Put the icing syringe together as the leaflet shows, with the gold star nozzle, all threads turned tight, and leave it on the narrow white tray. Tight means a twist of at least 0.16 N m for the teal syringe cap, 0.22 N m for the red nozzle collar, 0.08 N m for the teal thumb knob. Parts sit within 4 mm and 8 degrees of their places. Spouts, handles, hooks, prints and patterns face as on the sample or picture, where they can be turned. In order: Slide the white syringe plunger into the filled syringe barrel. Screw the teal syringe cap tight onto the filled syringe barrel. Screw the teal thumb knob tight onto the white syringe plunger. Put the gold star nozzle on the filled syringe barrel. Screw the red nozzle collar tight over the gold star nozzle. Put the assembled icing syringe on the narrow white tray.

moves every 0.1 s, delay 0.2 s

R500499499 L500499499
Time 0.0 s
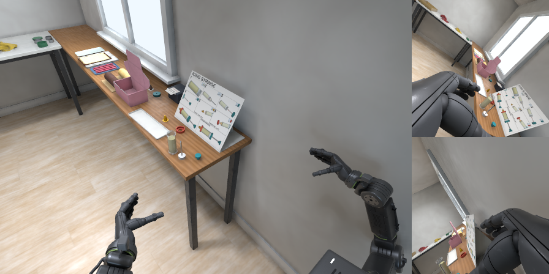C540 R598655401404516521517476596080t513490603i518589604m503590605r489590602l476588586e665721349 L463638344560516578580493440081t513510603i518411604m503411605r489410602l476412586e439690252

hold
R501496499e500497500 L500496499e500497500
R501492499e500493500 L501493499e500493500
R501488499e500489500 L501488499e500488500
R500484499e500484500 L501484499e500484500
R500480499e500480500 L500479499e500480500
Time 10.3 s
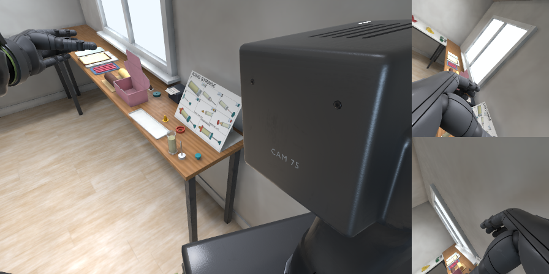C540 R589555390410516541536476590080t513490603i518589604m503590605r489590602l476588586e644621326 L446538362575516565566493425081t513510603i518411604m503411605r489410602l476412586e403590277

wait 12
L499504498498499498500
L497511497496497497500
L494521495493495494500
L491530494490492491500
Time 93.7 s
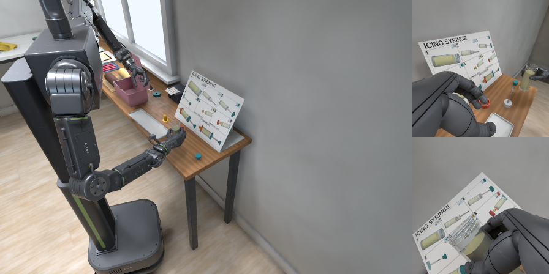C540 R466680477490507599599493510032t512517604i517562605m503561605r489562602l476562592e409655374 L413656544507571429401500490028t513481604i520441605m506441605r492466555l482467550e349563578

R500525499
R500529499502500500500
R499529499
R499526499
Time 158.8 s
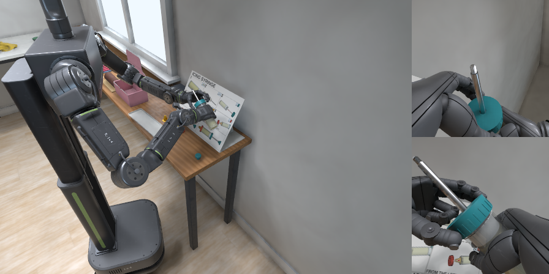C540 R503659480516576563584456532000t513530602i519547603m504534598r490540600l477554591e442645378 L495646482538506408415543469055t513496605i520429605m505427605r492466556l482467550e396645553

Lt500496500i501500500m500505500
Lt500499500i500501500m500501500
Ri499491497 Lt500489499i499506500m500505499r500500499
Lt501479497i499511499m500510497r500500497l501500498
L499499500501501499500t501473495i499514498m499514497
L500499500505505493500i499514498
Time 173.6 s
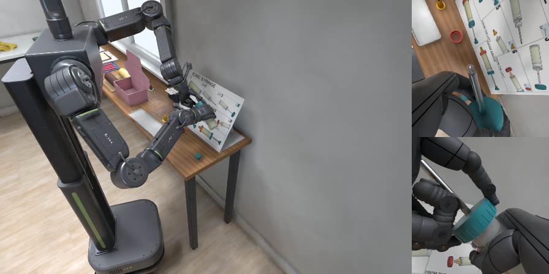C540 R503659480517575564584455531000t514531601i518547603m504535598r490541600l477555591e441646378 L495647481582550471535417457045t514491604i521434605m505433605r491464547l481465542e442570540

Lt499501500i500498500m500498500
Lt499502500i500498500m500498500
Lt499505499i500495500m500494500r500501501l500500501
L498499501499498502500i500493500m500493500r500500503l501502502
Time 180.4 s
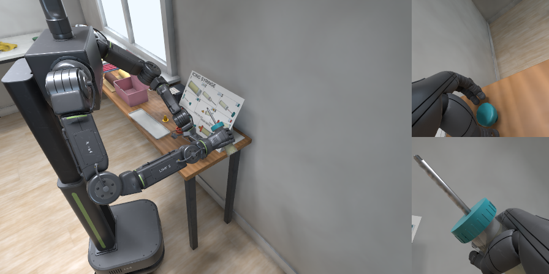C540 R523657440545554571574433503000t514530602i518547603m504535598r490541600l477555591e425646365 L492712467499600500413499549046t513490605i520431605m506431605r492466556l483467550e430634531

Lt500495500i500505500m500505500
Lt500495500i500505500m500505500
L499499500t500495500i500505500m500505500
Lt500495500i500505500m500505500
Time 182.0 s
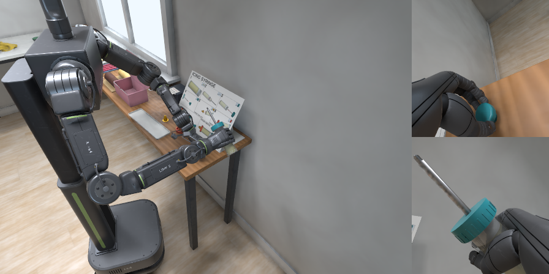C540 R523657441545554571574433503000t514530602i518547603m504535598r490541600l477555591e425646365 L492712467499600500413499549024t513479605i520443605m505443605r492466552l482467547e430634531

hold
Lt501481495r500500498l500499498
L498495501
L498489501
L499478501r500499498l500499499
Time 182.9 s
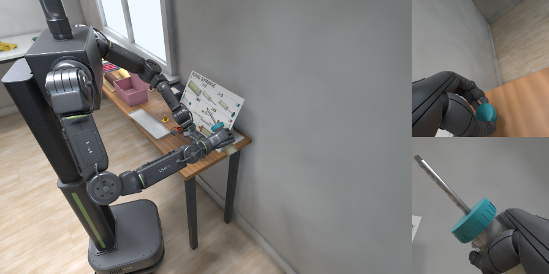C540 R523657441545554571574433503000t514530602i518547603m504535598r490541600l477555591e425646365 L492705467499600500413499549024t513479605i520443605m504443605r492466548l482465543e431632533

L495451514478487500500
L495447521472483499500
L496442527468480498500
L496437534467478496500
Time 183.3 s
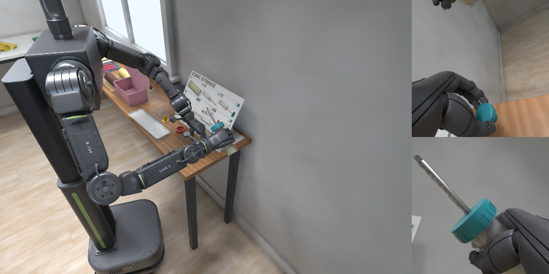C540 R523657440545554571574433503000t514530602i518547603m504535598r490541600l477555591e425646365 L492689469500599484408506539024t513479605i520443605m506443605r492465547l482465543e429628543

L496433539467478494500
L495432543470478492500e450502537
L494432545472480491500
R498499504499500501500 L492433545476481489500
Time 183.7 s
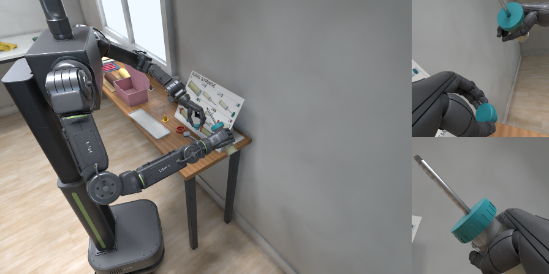C540 R523657441545554571574433503000t514530602i518547603m504535598r490541600l477555591e425646365 L491669478512587452403520512024t512479605i520443605m506443605r492465547l481465542e415629557

R496501509499499502500 L490433545478483488500
R494502518498499504500 L488437542482486488500
R491503529497498505500 L488443537485489488500
R489503538496498506500 L491457527489491490500
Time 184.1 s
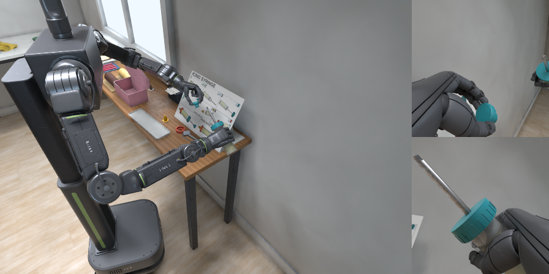C540 R522657442544555571575434504000t514530602i518547603m504535598r490541600l477555591e426646366 L490647492533569435406530485024t512479605i520443605m506443605r492465547l481465542e400629567

R487503545496499505500 L496473515493494493500
R486502548 L500488505496496496500
R485500549
R485497548500501498500e494521541
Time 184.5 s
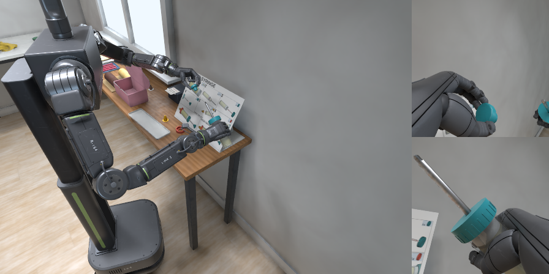C540 R519659454540560570579439507000t514530602i518547603m504535598r490541600l477555591e428648370 L488633500545557432411537472024t512479605i520443605m506443605r492465547l481465542e390628571

R484494546502502496500e488522545 L499499499499500499500
R485492540503502494500
R487493531504501494500
R491494520503500495500
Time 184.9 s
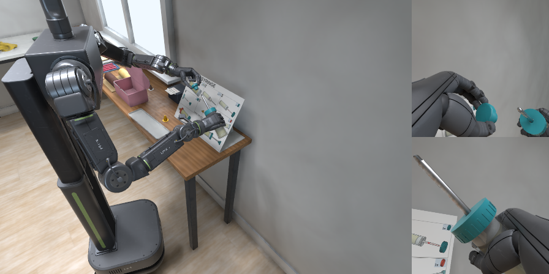C540 R515659470542559570578437506000t514530602i518547603m504535598r490541600l477555591e426655383 L488632500547556431412538471024t512479605i520443605m506443605r492465547l481465542e390630570

R495497510502500497500
hold
Lt503481494r499499500
L499499499
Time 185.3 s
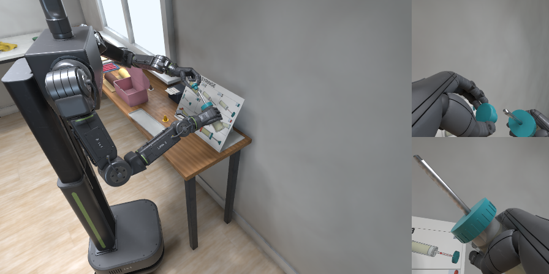C540 R512657477545554571574433504000t514530602i518547603m504535598r490541600l477555591e422659393 L488632500547555431412538471024t512479605i520443605m506443605r492465547l481465542e390630570

hold
R498499499
hold
hold
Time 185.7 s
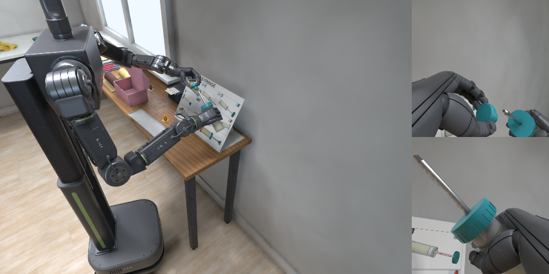C540 R512657477545554571574433503000t514530602i518547603m504535598r490541600l477555591e422659393 L488632500547555431412538471024t514480605i520443605m506443605r491464547l481465542e390630570

L499499498
hold
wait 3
L499497495502499500500e505499500
L498494492503498500500
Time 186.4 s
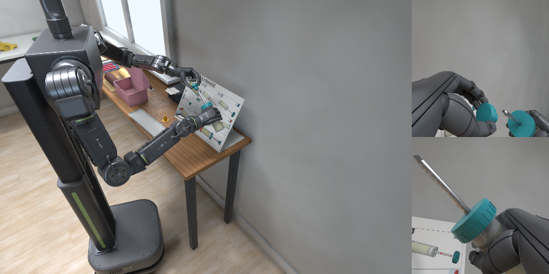C540 R512657477545554571574433503000t514530602i518547603m504535598r490541600l477555591e422659393 L488632500547555431412538471024t514480605i520443605m506443605r491464547l481465542e390630570

L498491488504497500500
L498490487504497500500
L499494488504497500500t501481494
L500498490
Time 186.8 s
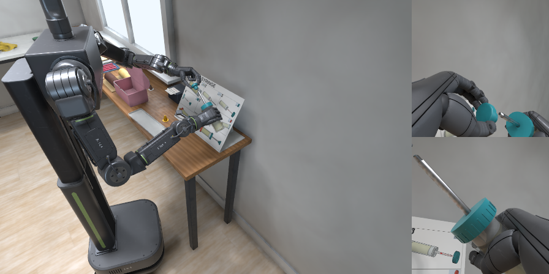C540 R512657477545554571574433503000t514530602i518547603m504535598r490541600l477555591e422659393 L488631497548557434413538470024t514480605i520443605m506443605r491464547l481465542e392630569

L501500492
L501501494
L501502496
L501502497
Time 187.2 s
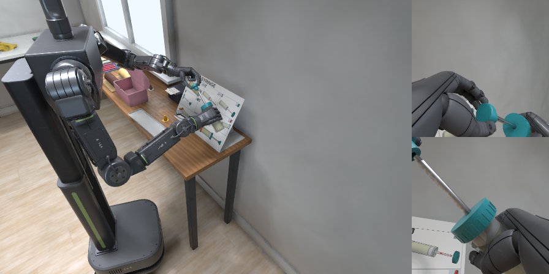C540 R512657477545554571574433503000t514530602i518547603m504535598r490541600l477555591e422659393 L489630495549559436413539469024t513480604i520443605m506443605r491464547l481465542e394632567

L501503496
L501503496
hold
hold
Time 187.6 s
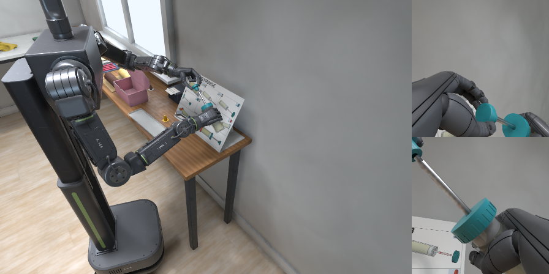C540 R512658476545554571575433503000t513530602i518547603m504535598r490541600l477555591e422659393 L489631494549559436413539469024t513480604i520444605m506443605r491464547l481465542e395633566

L500502497
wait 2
L498499499
L497498501
L497498502
L498500502
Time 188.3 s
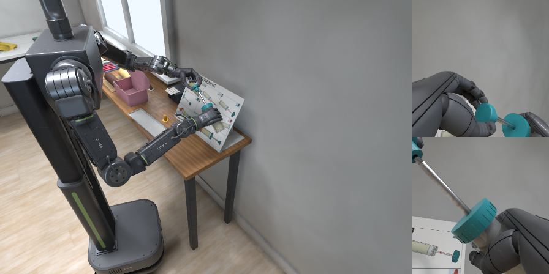C540 R513658476545553572575433503000t513530602i518547603m504535598r490541600l477555591e422659393 L489631494550559437413539469024t513480604i520444605m506443605r491464547l481465542e395633566

L498501501
L497501499
L497500498
L497499497
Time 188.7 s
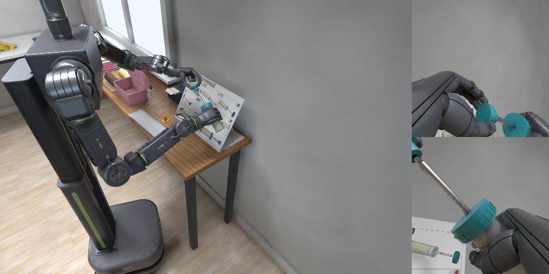C540 R512657477545554571574433503000t513530602i518547603m504535598r490541600l477555591e422659393 L489631495549559436413539469024t513480604i520444605m506443605r491464547l481465542e395633566

L498497497
L499497497
L501497498
L502497499
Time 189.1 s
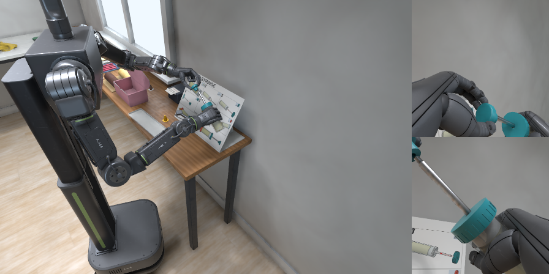C540 R512657477545554571574433503000t514530602i518547603m504535598r490541600l477555591e422659393 L488631494549559436413539469024t513480604i520444605m506443605r491464547l481465542e394633566

L503498500
L502499501
L501501502
L499502503
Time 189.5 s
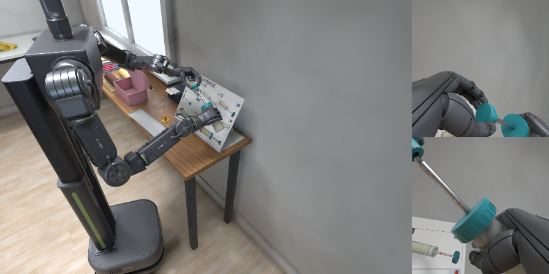C540 R512657477545554571574433503000t514530602i518547603m504535598r490541600l477554591e422659393 L489630494549559436413539469024t513480604i520444605m506443605r491464547l481465542e395633566

L498503502
L496503501
L495502499
L495501497
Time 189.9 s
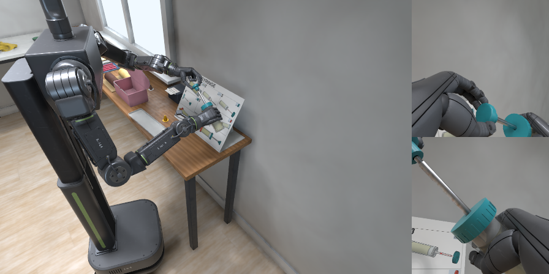C540 R512657477545554571574433503000t514530602i518547603m504535598r490541600l477554591e422659393 L490630495549559436413539469024t513480604i520444605m506443605r491464547l481465542e395633566

L496499496
L497498495
L499498496
L502499497
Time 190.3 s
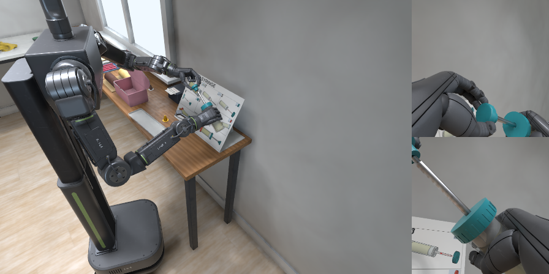C540 R512657477545554571574433503000t514530602i518547603m504535598r490541600l477555591e422659393 L488631495549559436413539469024t513480604i520444605m506443605r491464547l481465542e394633566

L503500498
L502501498
hold
hold
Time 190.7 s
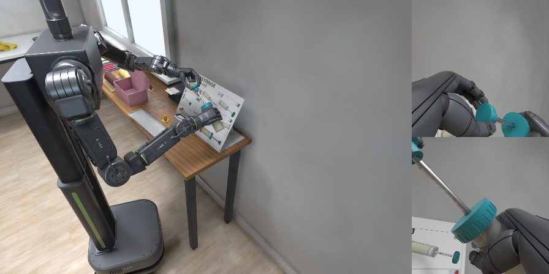C540 R512657477545554571574433503000t514530602i518547603m504535598r490541600l477554591e422659393 L489631494549559436413539469024t513480604i520444605m506443605r491464547l481465542e395633566

hold
L499499499
hold
hold
L499500499505506494500t501481495i499508498m499509496
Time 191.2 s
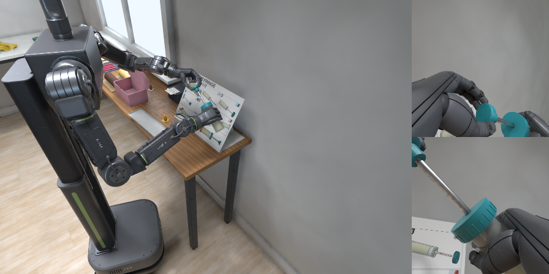C540 R512657477545554571574433503000t514530602i518547603m504535598r490541600l477554591e422659393 L489631493549559436413539469024t513480604i520444605m506443605r491464547l481465542e395634565

L500500498511513486500
L500500498520525474500t500482496m499509497
L500500499528534464500
L500500499533540457500t500483495m500508497
L499501500535542454500i499507498
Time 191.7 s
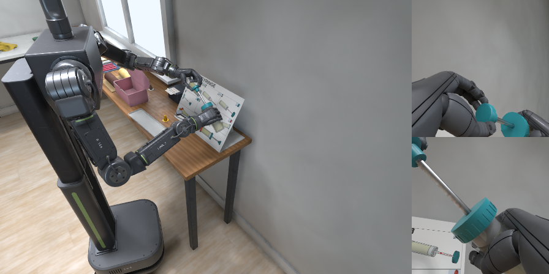C540 R512657477545554571574433503000t514530602i518547603m504535598r490541600l477554591e422659393 L490631493549560437416552484024t513480605i520444605m505443605r491464547l481465542e395631568

L499500500536543453500e529458510
L498500500537544453500
L498501500538545453500
L497501500538545453500
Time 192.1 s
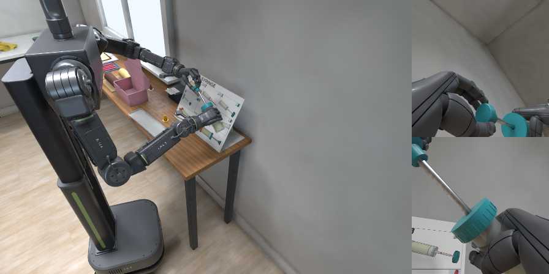C540 R512657477545554572575433503000t514530602i518547603m504535598r490541600l477554591e422659393 L490631493550559437456581539024t512480604i520444605m505443605r491464547l481465542e400617574

L498501499538545454500
L499500499538544454500
L499500499538544453500
L500499499537544453500
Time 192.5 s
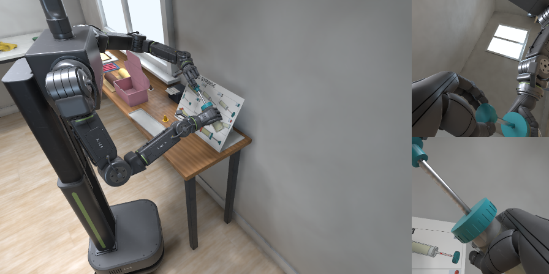C540 R512657477545554571574433503000t514530602i518547603m504535598r490541600l477554591e422659393 L490631493550558436525561575024t512480604i520444605m505443605r491464547l481465542e411609572

L499499498537544453500
L499499498538544453500
L499499498538544453500e520463488
L500499499538543453500e517456490
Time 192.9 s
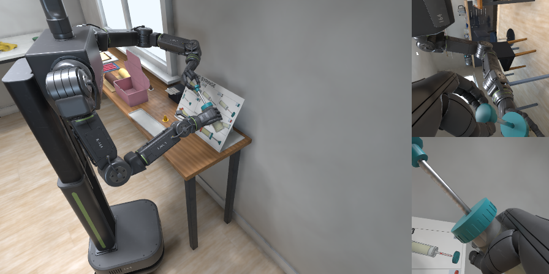C540 R512657477545554571574433503000t514530602i518547603m504535598r490541600l477554591e421659393 L490631493550558436573511567024t512480604i520444605m505443605r491464547l481465542e421600568

L500498499538544453500
L499499499538544452500
L499498498537544452500
L499498498537544452500
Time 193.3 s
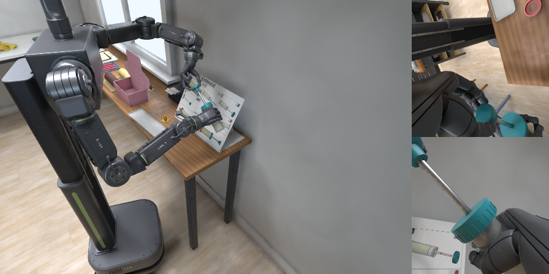C540 R512657477545553572574433503000t514530602i518547603m504535598r490541600l477554591e421660393 L490632493550558436581443511024t512480604i520444605m505443605r491464547l481465542e427588565

L499498498537544453500e498478500
L499498498537544453500
L498498498537544452500
L498499497536543454500t501487497i499506499m500506498
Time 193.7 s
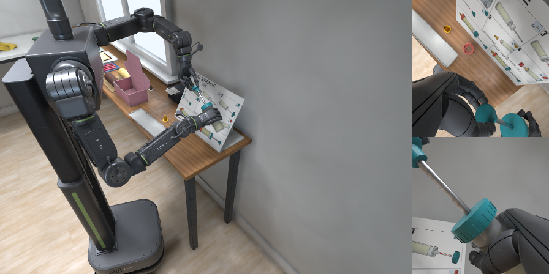C540 R512657477545554571574433503000t514530602i518547603m504535598r490541600l477554591e422660393 L490632494549559436533419451024t512480604i520444605m505443605r491464547l481465542e427580564

L498498496529536461500t500496500i500502500m500502500e494499505
L497499497521526472500t500501500i500499500m500499500e495500504
Lt500501500m500499500
L498499498502503497500t500502500i500498500m500498500
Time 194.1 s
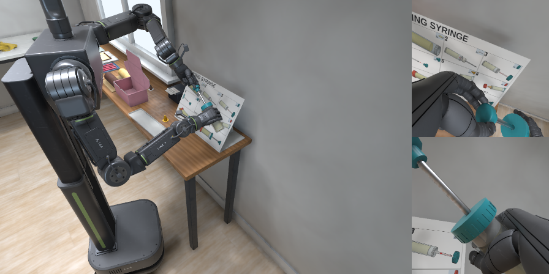C540 R512657477545554571574433503000t514530602i518547603m504535598r490541600l477554591e421659393 L490632494549559436473441424024t513480604i520443605m505443605r491464547l481465542e425577566

L499499498493491510500t500502500i500498500m500498500
L499499498484481521500t500505500i500494500m500494500r500501501l500500501
L499500499475470532500t500507500i500491500m500492500l501502502
L499500499468462541500t500505500i500493500r500502505l500501503
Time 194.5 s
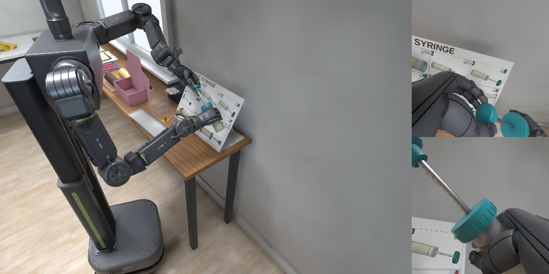C540 R512657477545554571574433503000t514530602i518547603m504535598r490541600l477554591e422659393 L490631493549559436454455423030t513483605i520441605m505441605r491464547l481465542e424576566

L499499499464457546500r500501504l501501505
L498498499462455549500l501501504
L498498498461454550500r500500502l500500503
L498498499461454550500e504522498
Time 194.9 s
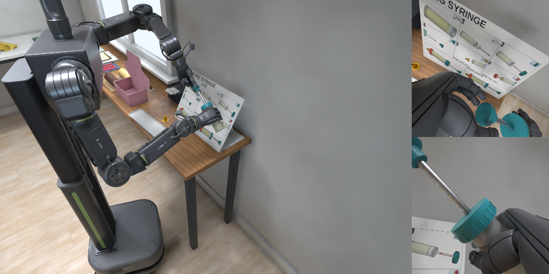C540 R512657477545554571574433503000t514530602i518547603m504535598r490541600l477554591e422659393 L490632493550559436507424435043t513489605i520433605m505433605r491466551l482466546e426577564

L498498499461454550500r500500502l500500502
L498499499460454549500
L498499499460454549500r500500502
L499499500460454549500
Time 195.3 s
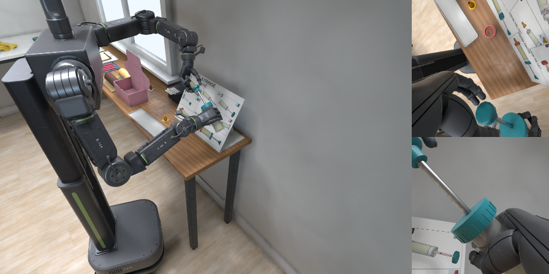C540 R512657477545554571574433503000t514530602i518547603m504535598r490541600l477554591e421659393 L490631493550559437565426482044t513489605i520432605m505433605r491466553l481467549e428584564

L499499500461455549500
L499499500461455550500r500500501
L498500500461455550500e472533515
L498500500461454550500
